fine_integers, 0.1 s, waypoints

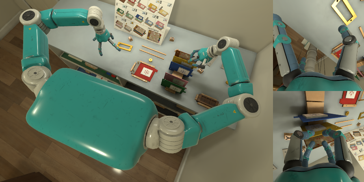R 525 -317 126, 3 45 -89, 77 56 31, 32, tips 0 -23 123, 22 0 123, 0 23 123, -23 0 123. L 426 216 163, 0 0 -100, 100 -9 0, 124, tips 0 69 123, 96 0 109, 0 -69 123, -95 0 110. Base. Camera -6 -209 845, 30 18 -94, 38 -92 -6
52515,-31660,12610,-12367,-26239,-6522,3218,0,-2307,12347,2246,0,12277,0,2251,12276,-2297,0,12281,42595,21586,16257,23203,21137,-30,12443,0,6892,12292,9605,0,10874,0,-6892,12314,-9512,0,10958,0,0,0

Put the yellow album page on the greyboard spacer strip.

52626,-31562,11156,-12396,-26271,-6489,3240,0,-2217,12266,2297,0,12284,0,2300,12284,-2308,0,12277,42601,21583,16253,23171,21143,54,12445,0,6912,12296,9631,0,10886,0,-6884,12320,-9717,0,10827,-1,-1,0
